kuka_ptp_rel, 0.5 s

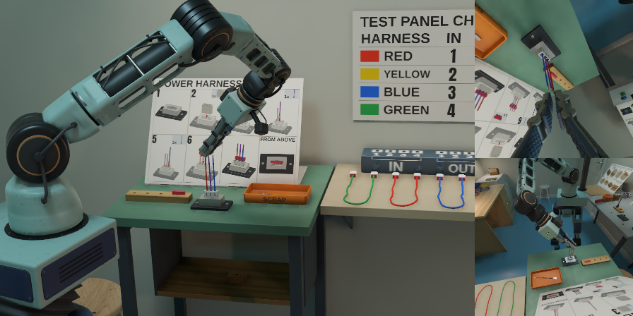R joints 46 57 47 78 4 62 -99, 611 -2 155, 7 67 -74, -99 11 1, 8. Torso joints 345. Base. Camera -972 -956 699, 84 46 -30, 47 -88 -5

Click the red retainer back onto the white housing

PTP_REL {A1 -0.20, A2 -7.06, A3 -0.54, A4 8.50, A5 3.03, A6 -9.53, A7 8.67}
GRIP(48.0)
